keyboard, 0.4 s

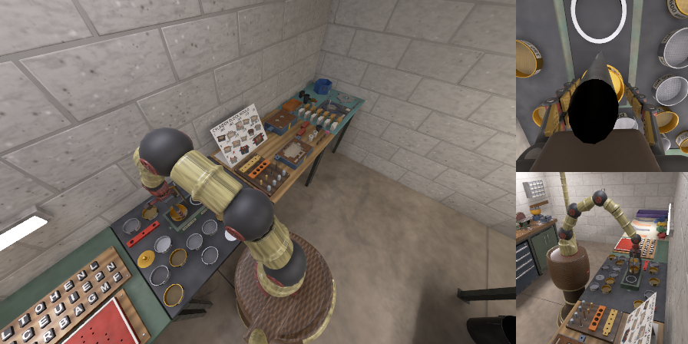R -434 868 413, 0 100 -1, 76 0 -65, 79. Base. Camera 960, 0 79 62, 100 -1 0

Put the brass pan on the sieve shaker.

> a1 f1 z16
